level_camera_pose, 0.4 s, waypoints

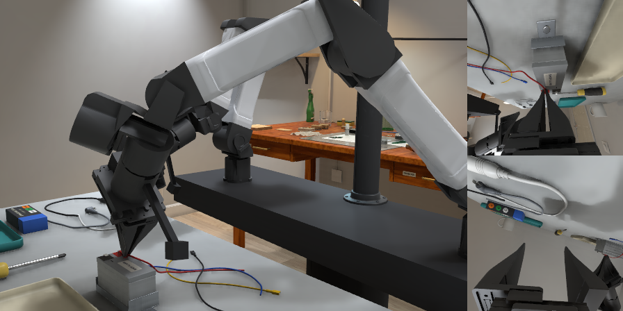R -231 254 995, -69 38 -61, 71 21 -67, 75. L -156 265 685, -40 78 49, -76 2 -64, 3. Camera 334, 0 18 98, 100 0 0
R442563499431538439571521433075 L461566421460578549424502436003

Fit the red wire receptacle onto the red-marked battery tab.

L460566422460577549423501436000
